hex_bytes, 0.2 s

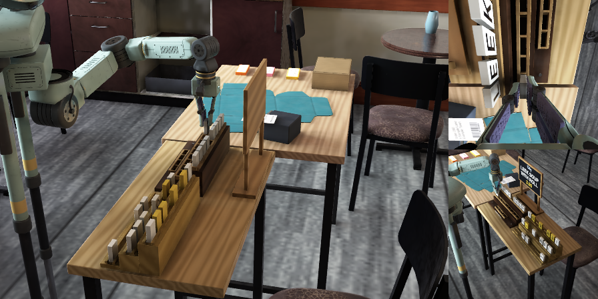R -60 747 1794, 0 100 0, -97 0 23, 11. Base. Camera 852, 0 43 90, 100 0 0

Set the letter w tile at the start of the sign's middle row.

8027FF85F800800800ED5800800800
